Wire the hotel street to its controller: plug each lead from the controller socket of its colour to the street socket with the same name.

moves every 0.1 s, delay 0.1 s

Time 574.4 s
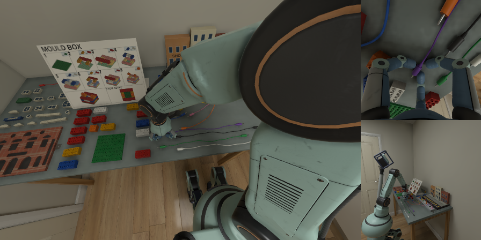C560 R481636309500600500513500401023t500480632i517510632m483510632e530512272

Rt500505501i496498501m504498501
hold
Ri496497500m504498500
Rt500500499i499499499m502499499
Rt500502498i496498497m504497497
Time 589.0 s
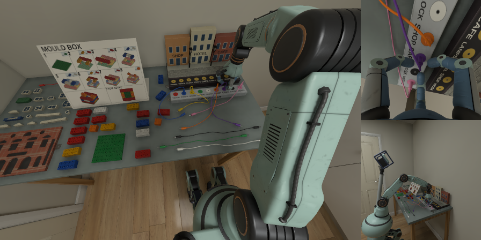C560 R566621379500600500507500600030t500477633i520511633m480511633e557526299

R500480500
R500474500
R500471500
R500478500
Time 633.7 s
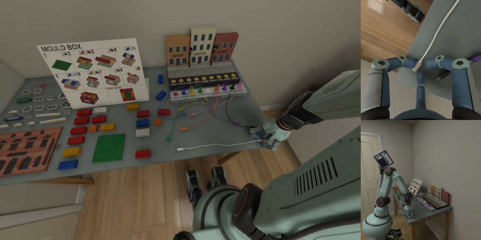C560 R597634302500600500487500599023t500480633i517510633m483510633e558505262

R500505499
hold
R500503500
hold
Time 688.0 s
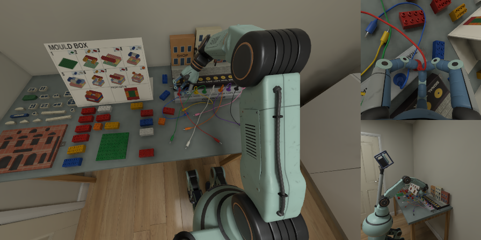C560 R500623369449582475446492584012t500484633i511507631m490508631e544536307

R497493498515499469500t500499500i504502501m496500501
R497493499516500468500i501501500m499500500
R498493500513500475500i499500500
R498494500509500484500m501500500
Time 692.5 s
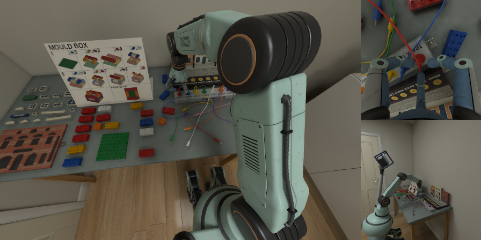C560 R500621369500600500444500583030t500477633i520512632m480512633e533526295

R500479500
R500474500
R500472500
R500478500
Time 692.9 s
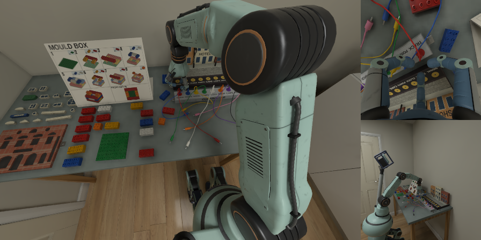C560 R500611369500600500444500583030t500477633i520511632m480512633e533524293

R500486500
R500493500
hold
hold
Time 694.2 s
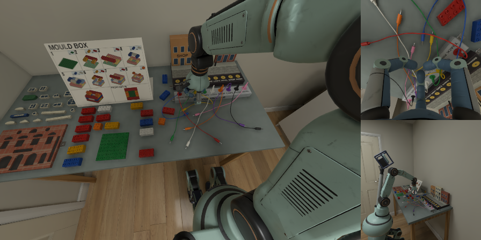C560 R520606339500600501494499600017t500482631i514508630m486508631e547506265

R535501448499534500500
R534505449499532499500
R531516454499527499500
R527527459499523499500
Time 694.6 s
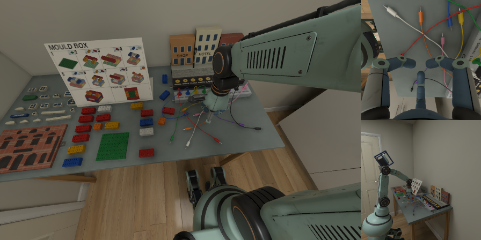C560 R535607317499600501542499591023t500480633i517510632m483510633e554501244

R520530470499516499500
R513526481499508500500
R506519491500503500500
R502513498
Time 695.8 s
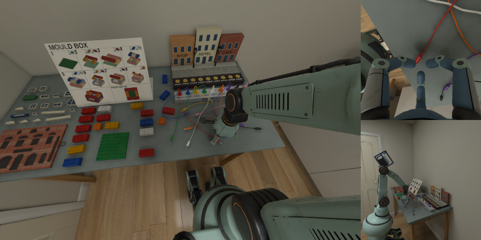C560 R544626303500600500565500576023t500480633i517510632m483510633e553501243

R500517501500501500500
R500515500
R500513500
R500510500
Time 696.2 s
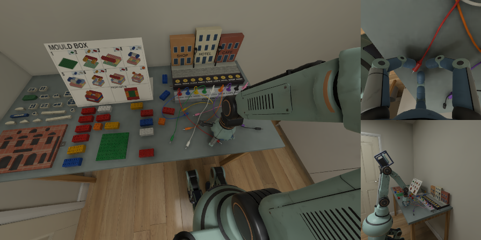C560 R544634303500600500566500575023t500480633i517510632m483510633e552502251

R500505500
hold
hold
Rt500505501i496498501m504498501
hold
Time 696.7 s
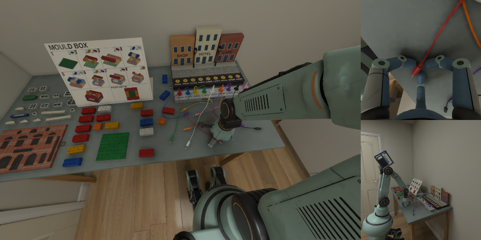C560 R544636303500600500566500575023t500480632i517510632m483510632e552502254

Rt500505500m504498500
Rt500500499i499500500m500499500
Rt500502499i497498498m503498498
Rt500504497i494497496m506496496
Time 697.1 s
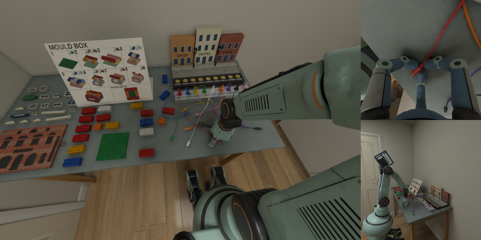C560 R544636303500600500566500575015t500485632i514508632m486508632e552502254

Rt500505497i493496496m507496496
hold
R500499500
R500495500t500505498
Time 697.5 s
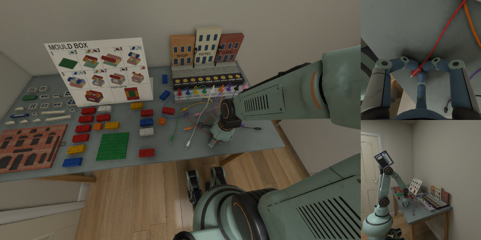C560 R544636303500600500566500575009t500485631i509507630m491508630e552502254

R500490500m503496498
R500487500
R500486500
R500484500
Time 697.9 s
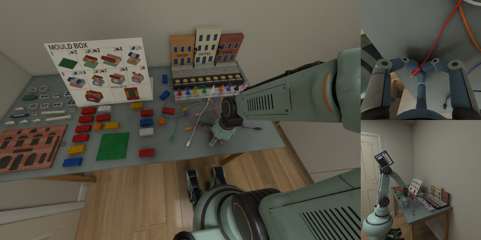C560 R544632303500600500566500575008t500485632i508506629m491508630e552502250

R500487500
R500494500
hold
hold
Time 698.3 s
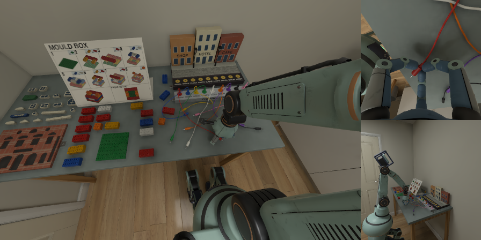C560 R544628303500600500566500575008t500485632i508506629m491508630e553501245

hold
hold
R499484507t500509495i493494495m508493494
R498468515t500514491i487491489m514489487
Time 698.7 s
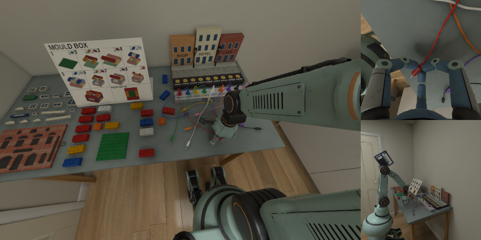C560 R544627303500600500566500575008t500485632i508506629m491508630e553501245

R496455522501498504500t500516489i486490487m515488485
R493451529502495508500t500517489i486489487m515487486
R487458537504493511500
R479468545505491514500
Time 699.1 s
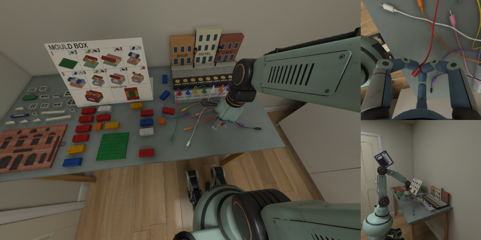C560 R541608314492600502563503578005t500487631i506507629m493508630e553501239

R473482549505490516500
R469491552507489518500
R467496553509489519500
R467497551510489520500
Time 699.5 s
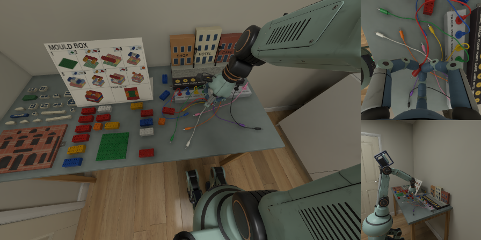C560 R529600335468594507548509587005t500487632i506506630m494508630e552502251

R467497551512489520500
R467498553513490520500
R468498553513490520500i487488485
R469499554513491519500
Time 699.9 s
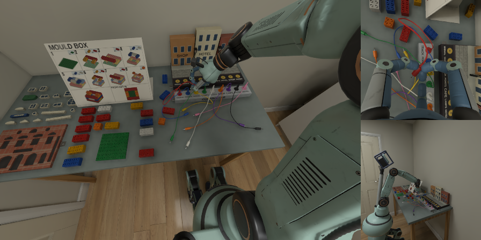C560 R514598358441580514531506595005t500487632i506506630m494508630e551507269

R473499556513493518500m514486484
R478501559513494517500
R488505561512495515500
R496512559511496512500
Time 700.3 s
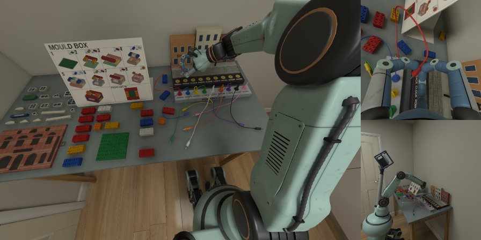C560 R503597382422560519520495598005t500487632i506506630m494508630e551518290

R501529543507498508500
R501546526504499505500
R500546511
R500537504
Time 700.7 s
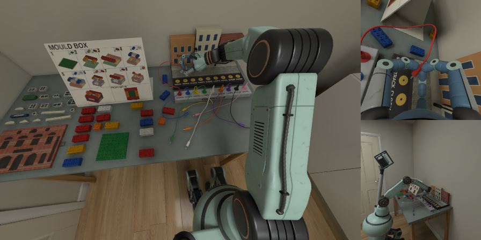C560 R502610398416550520516489598005t500487632i506506630m494508630e553536308

R500522500i487487485m513485485
R501512499
R500506500
R500503500
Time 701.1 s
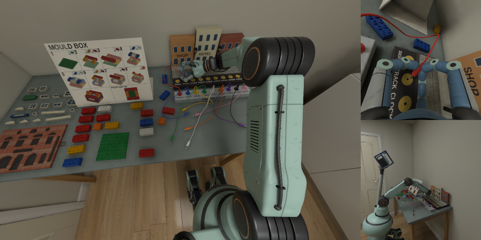C560 R503619398416550520517488598005t500487632i506506630m494508630e553541312

R500501500
hold
hold
hold
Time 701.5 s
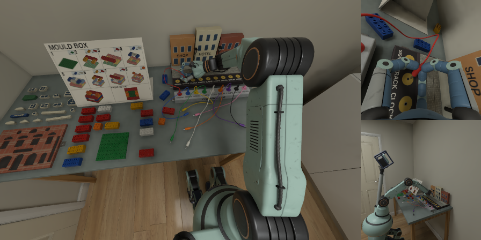C560 R502619398416550521517488598005t500487632i506506630m494508630e553541312

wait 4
R501502497
R501504495
R501503497
R500502500
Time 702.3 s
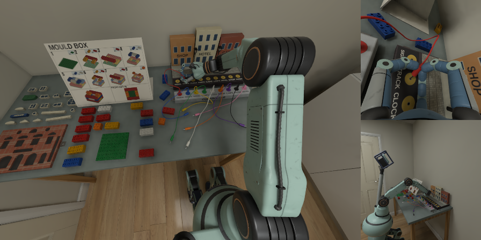C560 R503620397416550521517488598005t500487632i506506630m494508630e553541312

R500503501
R500503501
R501503500
R501503500
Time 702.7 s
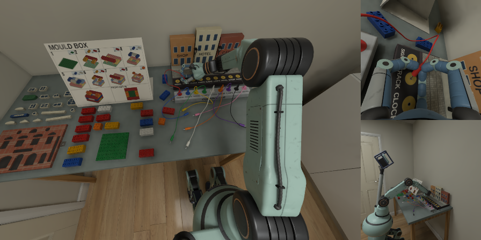C560 R503621397416550521517488598005t500487632i506506630m494508630e553542312

R501502500t500515490m512484486
hold
hold
hold
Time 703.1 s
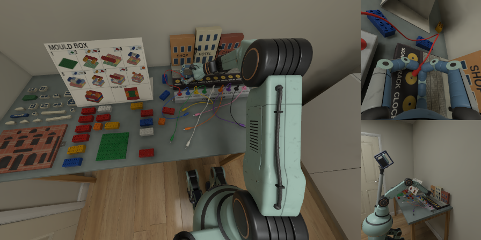C560 R503622397416550521517488598005t500487632i506506630m494507630e553542313

hold
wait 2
R503501499499500499500t500515490i488488486m510485487
R506501499t500513492i491489489m507486490
R507501500498501497500t500512492i492490490m505487491
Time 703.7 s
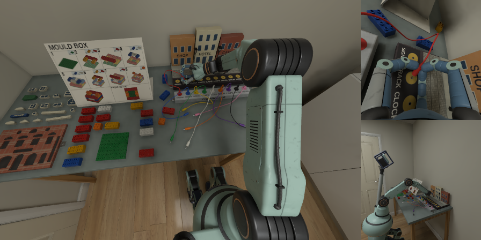C560 R503622397416551520517488598005t500486632i507506630m494507631e554542312

R508502500497501496500t500511493i493491491m504487492
R509503499497501494500t500510493i493491492m503487493
R510504499497501492500t500510494i494492494m502488494
R509503500497501489500t500511494i491495495m507492493
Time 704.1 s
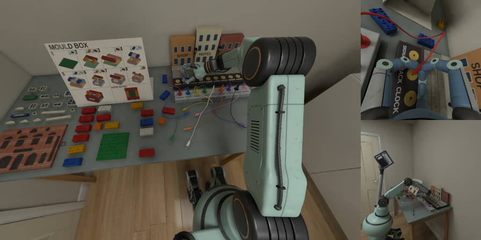C560 R506622397419556519517490598006t500486633i508505630m494507631e554541312

R505503500497500488500i492495495m506493493
R502502500498499488500
R501503500498499488500i493495495m506492493
R501503500499499490500
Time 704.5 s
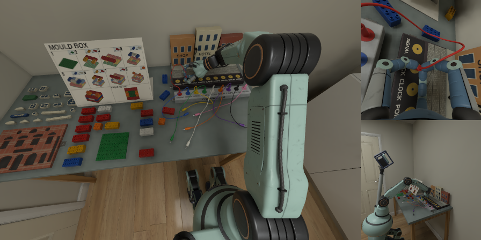C560 R508623397429568517515491598006t500486633i508505630m495508631e552538310

R500504500499498492500
R500504501499499495500
hold
R501504500500500499500
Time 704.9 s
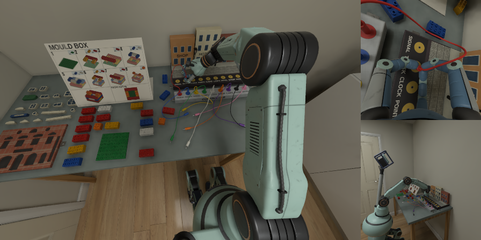C560 R508623397437576515513491599006t500486633i508505629m495509631e550538310

hold
hold
R501502501t500510494i493495496m506493494
R501501501t500507496i496497498m502495497
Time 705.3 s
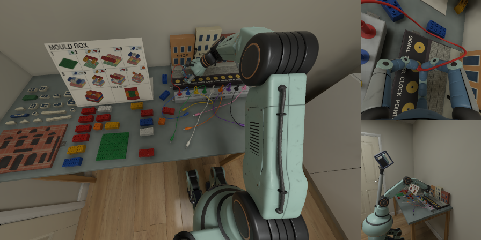C560 R508623397437577515513491599006t500486633i508505629m495509631e550538309

R501500500499500496500t500501498i502500501m496499500
R500500500498500491500t500497499i507503503m492502502
R498499500496500482500t500497499i508503503m491502502
R497497500494499473500t500497500i507503503m491501502
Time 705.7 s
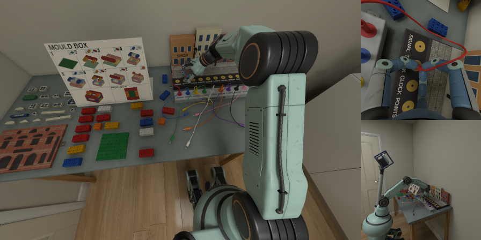C560 R508623397442581514512492599010t500485633i510506630m492509631e549537309

R497494500492499466500t500499500i503501501m495499501
R498493501492500465500m498498500
R499492502494501471500i499500500
R499494501497501481500
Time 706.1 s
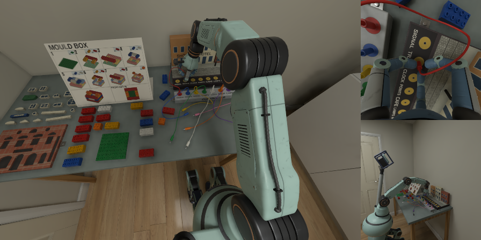C560 R509622396483598503509498600020t500482632i516509633m484509633e538542311

R499497500498501491500
R499499499499500497500
hold
hold
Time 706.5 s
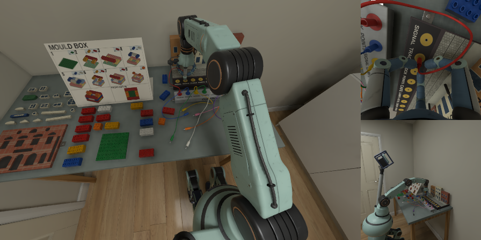C560 R509620396500600500510500600019t500483632i515509633m484509633e533548313

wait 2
R500499500t500505500i496497500m505498500
hold
R500500500i495497500m505498500
R500501500t500504500i495497500m505497500
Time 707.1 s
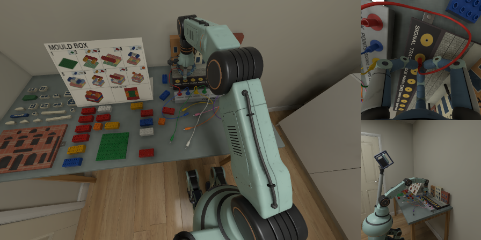C560 R509620396500600500509500600012t500486632i512507633m488507633e533548313

R500503500t500504500i495498500m504497500
R500505500t500504501i495497500m505497500
R500508500t500499500i495497499m500500499
R500512500i495497500
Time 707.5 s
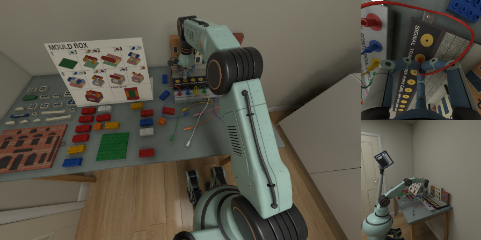C560 R509621396500600500509500600003t500490633i507504633m492506633e533548313

R500515500t500504497i495497496m506496496
R500517500t500505498
R501515499
Ri494497497
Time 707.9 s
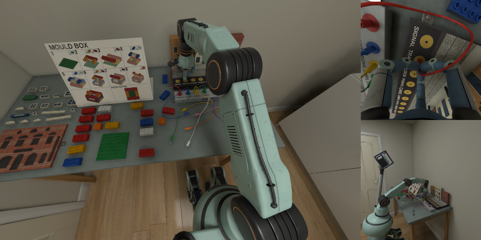C560 R508622397500600501509499600003t500489631i506503632m491505632e533548314

R501515500t500505499m507495497
Rt500506498i493496496m508495496
hold
Rt500507497i491495495m510494495
R501513500
